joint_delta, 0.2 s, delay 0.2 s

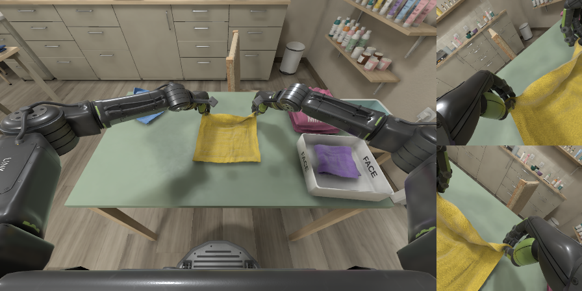R joints 76 42 -85 88 49 -44 50, 633 -160 59, 17 15 -97, 96 20 20, 2, tips 14 42 122, 22 58 125, 5 59 126, -12 52 122, -27 54 110. L joints 81 28 -93 85 44 -46 63, 630 51 60, 17 -15 -97, -95 24 -20, 0, tips 17 -44 122, 22 -60 126, 4 -57 125, -12 -53 122, -28 -55 109. Torso joints 359. Base. Head 0 52. Camera 99 -1 521, 61 0 -79, 0 -100 0

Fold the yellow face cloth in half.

R493483499465502517487498t503515494i499488495m500494497r500500500l500500500 L491486499465501519488500t500487494i498513495m500505498r500500500l500500500
